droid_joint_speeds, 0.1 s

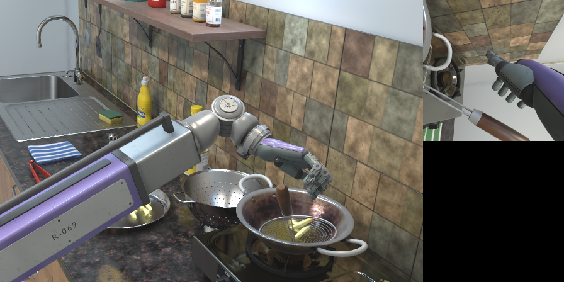R joints -50 110 108 -62 -83 19, 581 342 333, 37 -62 -70, 93 24 27, 0, tips 65 96 80, 22 66 104, 5 67 109, -12 62 104, -29 57 91. Torso joints 663. Camera 612 -576 799, -21 91 -37, 97 25 6

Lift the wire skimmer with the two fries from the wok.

[0.00, -0.02, -0.015, -0.01, 0.02, -0.11, 1.00, 0.000, 0.000, 0.000, 0.000, 0.000, 0.000, 0.000, 0.000, 0.000, 0.000, 0.000, 0.000, 0.000, 0.000, 0.000, 0.000]
